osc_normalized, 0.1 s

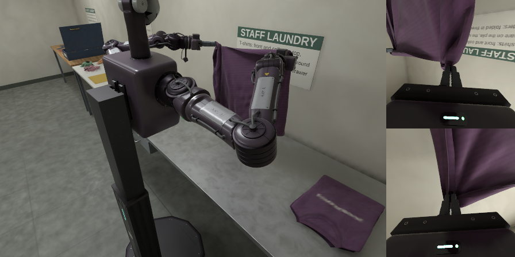R 548 -296 1442, 96 26 -9, -26 96 0, 4. L 546 129 1440, 81 -57 -10, 57 82 1, 4. Base. Camera -318 -756 1693, 52 66 -54, 77 -64 -4

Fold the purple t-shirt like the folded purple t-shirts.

[-0.026, -0.053, 0.119, 0.012, -0.039, 0.001, 1.00, -0.025, -0.054, 0.115, -0.022, -0.026, -0.002, 1.00, 0.000, 0.000, 0.000]
